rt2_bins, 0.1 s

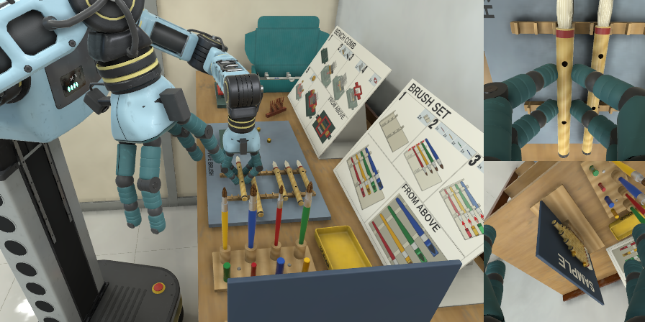R 410 -307 305, 26 0 -97, 33 94 9, 112, tips 19 -66 131, 19 66 131, -19 66 131, -19 -66 131. L 440 51 55, 1 1 -100, 97 25 1, 7, tips 19 12 130, 19 -12 130, -19 -12 130, -19 12 130. Base. Camera 532 -643 583, -11 81 -57, 99 14 2

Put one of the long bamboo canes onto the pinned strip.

0 128 128 128 128 128 128 0 128 128 128 128 128 128 128 128 128 128 128 128 125 137 141 128 128 128 255 128 129 128 128 128 128 128 128 128 128 129 129 128 128 128
